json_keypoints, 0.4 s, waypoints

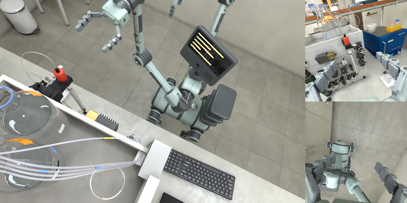R 356 -215 1262, 0 0 -100, 0 -100 0, 116. L 505 359 1470, 23 94 -25, 97 -24 0, 116. Camera 182 680 1974, 5 -40 -92, -89 -43 14
{"right": {"points": [355.8, -215.2, 1382.2, 355.9, -147.2, 1262.2, 355.8, -283.2, 1262.1]}, "left": {"points": [476.9, 246.0, 1500.2, 571.0, 342.2, 1469.7, 439.2, 375.1, 1469.6]}}

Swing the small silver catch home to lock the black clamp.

{"done": true}
